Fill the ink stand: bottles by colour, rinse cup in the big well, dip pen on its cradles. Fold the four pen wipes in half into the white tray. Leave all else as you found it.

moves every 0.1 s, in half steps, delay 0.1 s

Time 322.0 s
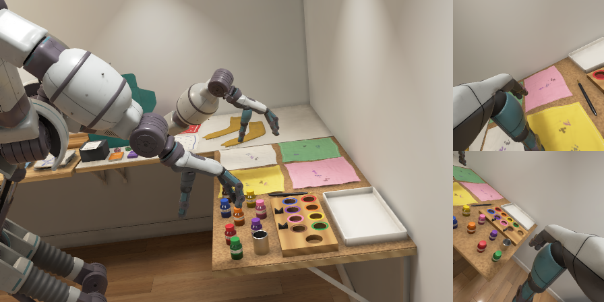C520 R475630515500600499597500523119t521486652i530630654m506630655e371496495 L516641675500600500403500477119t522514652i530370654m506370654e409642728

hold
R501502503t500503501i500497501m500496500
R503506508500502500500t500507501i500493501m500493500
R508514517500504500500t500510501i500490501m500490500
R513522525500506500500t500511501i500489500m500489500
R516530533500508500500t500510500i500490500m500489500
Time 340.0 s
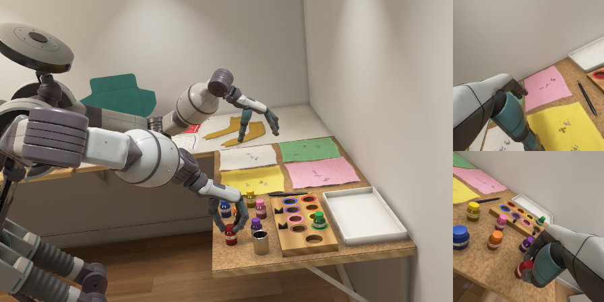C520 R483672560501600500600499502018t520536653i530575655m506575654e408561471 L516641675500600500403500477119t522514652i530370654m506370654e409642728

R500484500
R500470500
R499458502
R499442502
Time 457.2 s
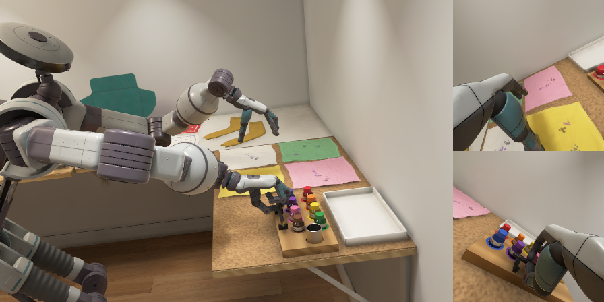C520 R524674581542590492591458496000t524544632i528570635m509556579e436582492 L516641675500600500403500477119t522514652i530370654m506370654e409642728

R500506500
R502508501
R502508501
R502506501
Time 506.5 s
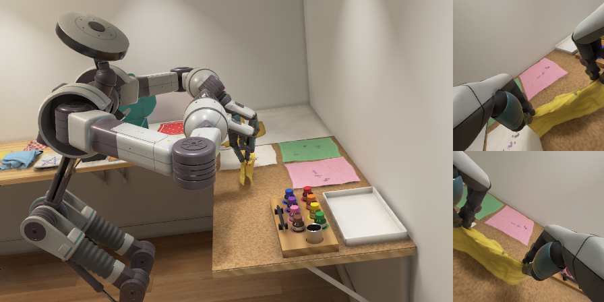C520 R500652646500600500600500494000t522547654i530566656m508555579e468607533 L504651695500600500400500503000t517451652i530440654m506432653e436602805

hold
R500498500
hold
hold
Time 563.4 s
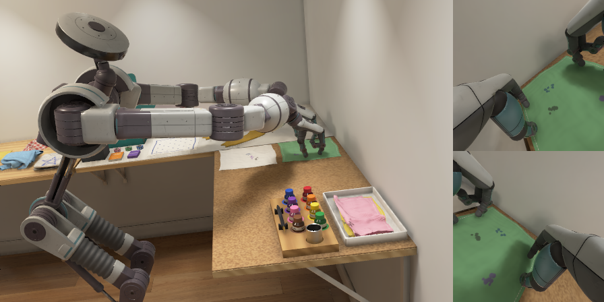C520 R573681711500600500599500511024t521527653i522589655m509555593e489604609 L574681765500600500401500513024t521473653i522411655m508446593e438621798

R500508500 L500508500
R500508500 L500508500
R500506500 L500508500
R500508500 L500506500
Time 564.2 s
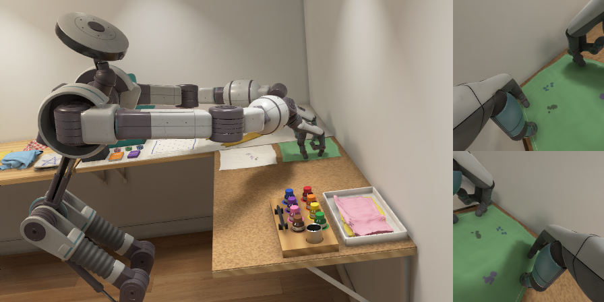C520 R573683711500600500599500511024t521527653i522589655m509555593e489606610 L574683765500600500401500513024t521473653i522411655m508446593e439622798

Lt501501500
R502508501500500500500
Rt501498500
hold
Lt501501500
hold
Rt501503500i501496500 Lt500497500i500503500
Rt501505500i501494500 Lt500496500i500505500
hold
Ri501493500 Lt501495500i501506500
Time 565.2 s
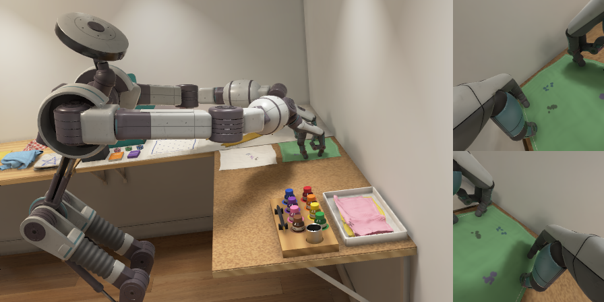C520 R573683711500600501599500511023t521528653i522589655m509555593e489606610 L574683765500600500401500513024t521473653i522412655m508446593e439622798

Rt500505500i501492499 Li501507500
Ri501492499 Lt501494500i501507500
Rt500504500i501491499 Lt500494500i501508500
R500510500t500505500 Lt500495500i501509499
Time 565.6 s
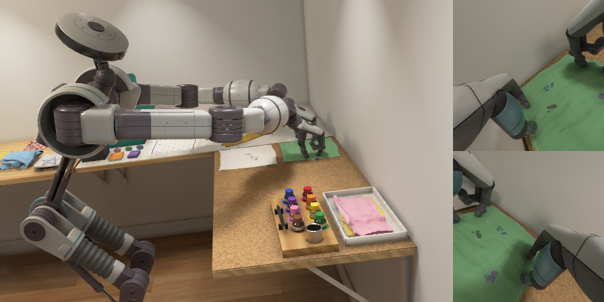C520 R573683711500600501599500511016t521532653i523582655m509555593e489606610 L575683765501600500401501513019t521469654i522414656m508446593e439622798

Ri500496500 Lt500494500i501511499
R503508499t501505500i501495500 Lt500494500i501511499
Rt501506500i501495500 Lt500494500i501507500
Rt501507500i501494500 Lt500499500i501506500
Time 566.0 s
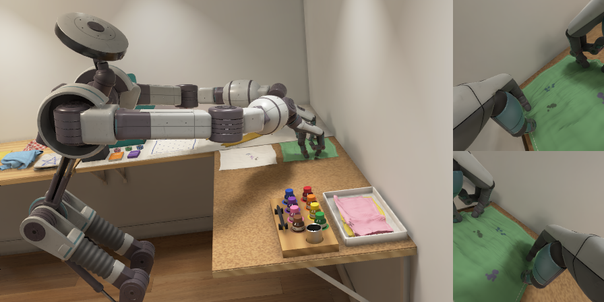C520 R573683711500600501599500512012t521534654i524577655m509555593e489606610 L574683765500600500401500513010t521465654i524425655m508446593e438622798

R504510500t500502499i500494500 Lt500499499i501507500
Ri500494500 Li501508499
Ri501493500 Li501508499
Ri501493500 Li501509499
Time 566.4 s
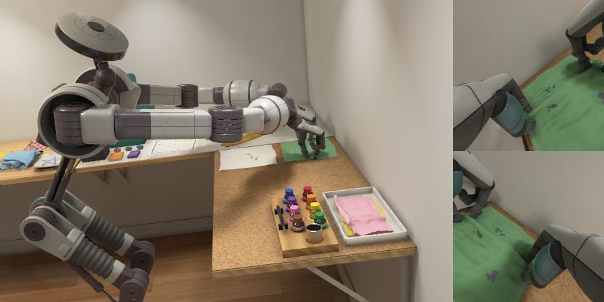C520 R573683711500600501599500511009t521534654i524572656m509555593e489606610 L575683765501600500401501513007t521465653i524429656m508446593e439622798

R500508500t501506499i501495498
Rt501511499i501492497m500500497 Li501509498
Rt501513498i502489496m500499496 Lt500495499
Lt501491499i501506498m500500497
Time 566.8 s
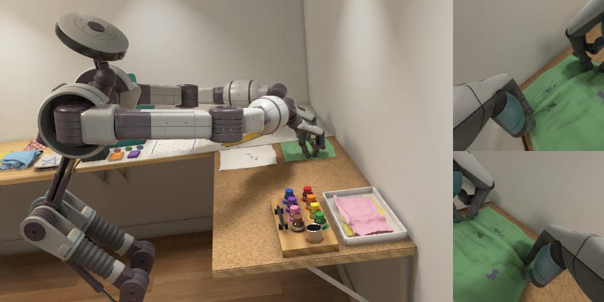C520 R573683711500600501599500511001t522540653i525567655m509555591e489606610 L574683765500600500401500513001t521463653i525438654m508446593e439623798

R501508498m500500496 Lt501489498i501507498m500501496
Rt500505499i500496499m500500496 Lt501490498
Rm500500496 L503510499t501489498i501507498m500500496
R502508501t500505499m500500496 Lm501500496
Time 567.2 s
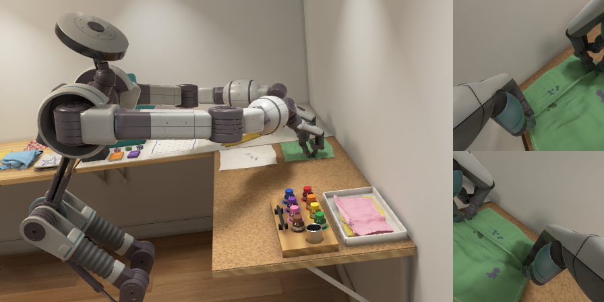C520 R573683711500600501599500512000t522544652i526563654m509554587e489606610 L574683765500600500401500513000t521461653i526441653m508446589e439622798

Rt500506498i501494498m500500496 Lm501500496
R503510499m500500496 Lt501488498i501506498m500500496
Rm500500496 Lm500500496
Rm500501497 Lt501489497m500500496
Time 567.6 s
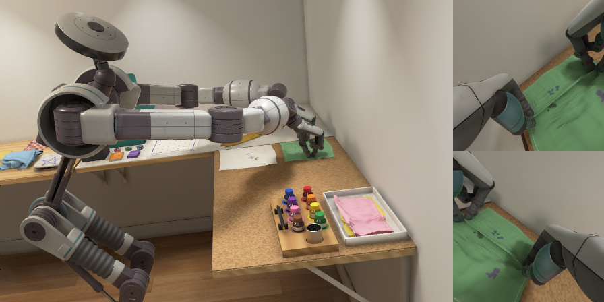C520 R573683711500600501599500511000t522544652i526562654m509554581e489606610 L574683765500600500401500513000t521461654i526442653m509446584e439622798

Lt501488497m500500497
Rm500502499 Lm500499497
hold
L503510499m500498499
Lm500499499
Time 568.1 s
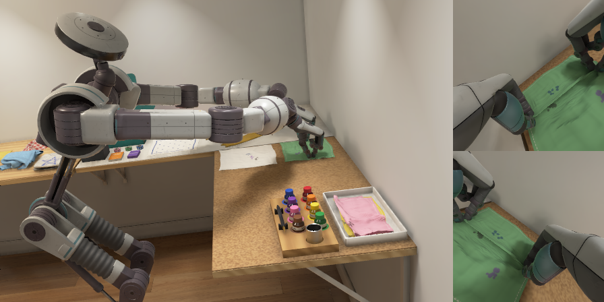C520 R573683711500600501599500511000t522544652i526562654m509556579e489607610 L574683765500600500401500513000t521460654i526442653m509445579e439622798

Lt501488497
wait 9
R503508499
hold
hold
R502510501
hold
hold
L504510500
hold
hold
R503506499t501508498i501493498 L503506499t501486496i501507497
R503502499t501511497i502490497 L503504499t502483495i502510496
R503498499t501512497i502490496 L504498500t502483495i502511495
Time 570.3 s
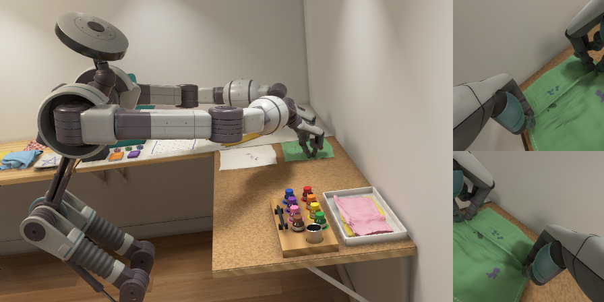C520 R573683711500600501599500511000t522544652i526562654m509556579e489607610 L574683765500600500401500513000t521460654i526442653m509444578e439622798

R500492500i502489496 L502492501
R500486500t501512497 L500486500
R500480500 L500480500
R500476500i501490496 L500476500
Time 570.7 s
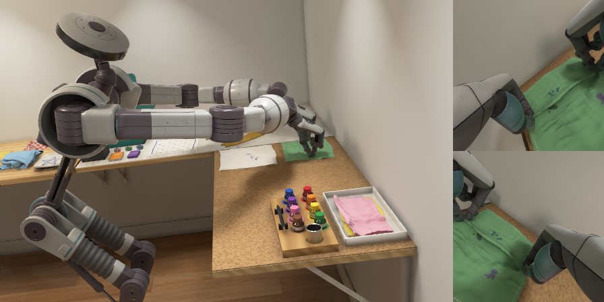C520 R574681711500600500599500511000t521547652i526560654m509556579e489606609 L574681764500600500401500514000t521458653i526441653m509444578e439622798

R498474499t502512496i501489495 L499474502
R500478500i502488495 L499476502
R500488500
Ri502490496
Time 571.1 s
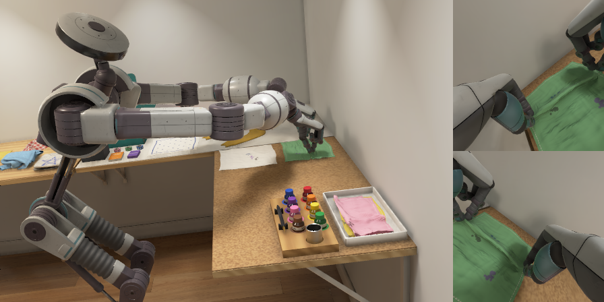C520 R573676711500600500599500511000t520547652i526560654m509556579e490603608 L574676765500600500401500513000t521458653i526441653m509444578e438620799

R500500500
Rt502507498i501494498m500500498
R500500500t502500500i500501500 L500500500
Ri500501500m500499501
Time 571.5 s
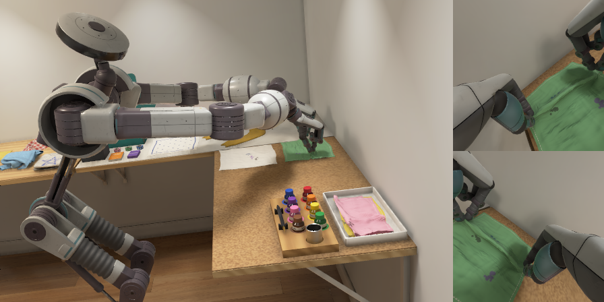C520 R573676711500600500599500511000t520547652i526561654m509556578e490603608 L574676765500600500401500513000t521458653i526441653m509444578e438620799

R499502502t501496500i499506501m500499504
R497502503t501490500i498516502m500497509
R497502503t500485501i497520502m500500508
R497502503t500487501i497520500m500499510
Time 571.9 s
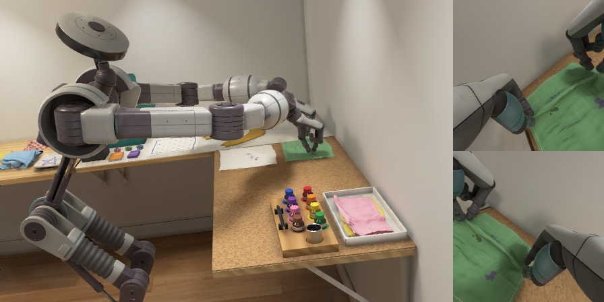C520 R573676711500600500599500511002t521541652i525571656m509554583e490603609 L574676765500600500401500513000t521458653i526441653m509444578e439620799

R497504503i498511499m500500503
R496506505m500500503
R497508503m500500503
R497508503m500500503
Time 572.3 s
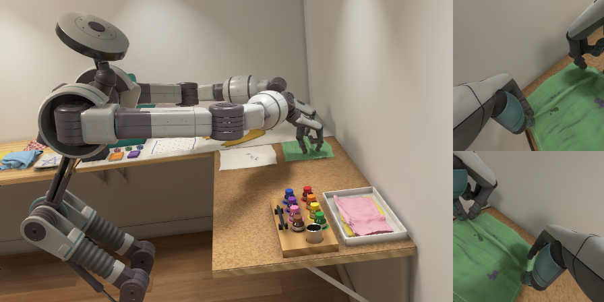C520 R572677712500600500599500511019t521530653i522586655m509554589e490604609 L574676765500600500401500513000t521458653i526441653m509444578e439620799

R497510501m500500503
R499510502
R499512502
R499510502
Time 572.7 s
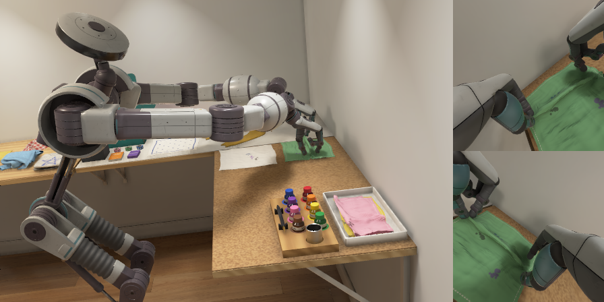C520 R572679712500600500599500511020t521530653i522587655m509554593e489605609 L574676765500600500401500513000t521458653i526441653m509444578e439620799

R500510500
R501506498
R500504500
hold
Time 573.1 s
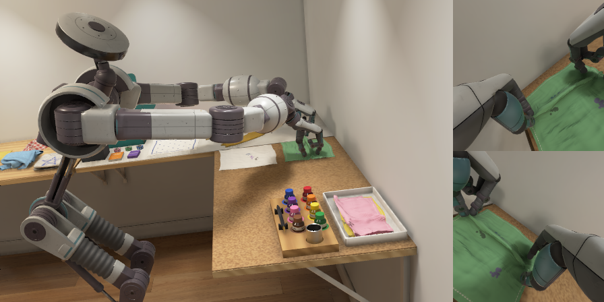C520 R572681712500600500599500511020t521530653i522587655m509554593e489606610 L574676765500600500401500513000t521458653i526441653m509444578e439620799

Rt500501500
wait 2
R500502500
R500506500
R500508500
R500508500
